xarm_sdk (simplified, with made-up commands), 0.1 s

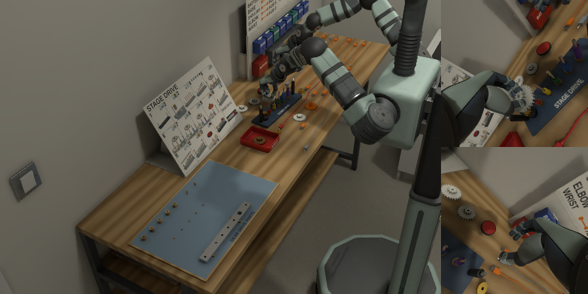R 614 -270 138, 0 0 -100, 99 -13 0, 37, tips 12 15 104, 20 64 106, 5 64 105, -8 34 56. L 575 -80 110, 0 0 -100, -99 16 0, 13, tips 13 -26 104, 20 -51 105, 5 -52 105, -9 -36 47. Base. Camera -241 1445 1203, 46 -64 -62, -84 -53 -7
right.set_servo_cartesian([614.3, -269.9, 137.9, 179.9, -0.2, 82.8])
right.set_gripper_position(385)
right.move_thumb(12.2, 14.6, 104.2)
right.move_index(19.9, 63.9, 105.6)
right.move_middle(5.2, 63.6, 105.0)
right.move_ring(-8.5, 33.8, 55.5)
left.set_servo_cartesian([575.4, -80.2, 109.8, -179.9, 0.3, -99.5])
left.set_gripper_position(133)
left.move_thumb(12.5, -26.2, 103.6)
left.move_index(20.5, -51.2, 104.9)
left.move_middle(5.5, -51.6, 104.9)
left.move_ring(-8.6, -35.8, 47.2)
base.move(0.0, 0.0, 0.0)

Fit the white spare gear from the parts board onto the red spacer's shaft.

right.set_servo_cartesian([614.3, -269.9, 137.8, 179.9, -0.2, 82.8])
right.set_gripper_position(387)
right.move_thumb(12.3, 14.1, 104.2)
right.move_index(19.8, 64.7, 105.5)
right.move_ring(-8.5, 33.8, 54.9)
left.set_servo_cartesian([575.5, -80.5, 103.0, -179.9, 0.3, -99.1])
left.set_gripper_position(0)
left.move_thumb(15.2, -42.2, 98.6)
left.move_index(17.7, -42.2, 100.9)
left.move_middle(4.6, -43.3, 101.0)
left.move_ring(-8.6, -35.5, 48.0)
